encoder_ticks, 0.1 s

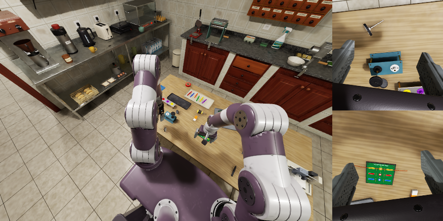R joints -33 33 24 101 0 23 15, 374 14 1004, 0 0 -100, -29 96 0, 94. L joints 33 24 29 109 -2 18 -48, 335 371 1012, -1 0 -100, 28 96 0, 94. Torso joints 849. Base. Camera 1 45 1715, 47 35 -81, 60 -80 0
1675,2421,2318,3198,2053,2305,2221,94,2424,2326,2380,3283,2026,2254,1506,94,849,0,0,2048

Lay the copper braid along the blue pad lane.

1702,2450,2322,3175,2039,2289,2099,94,2345,2345,2396,3278,2040,2219,1463,94,849,0,0,2048
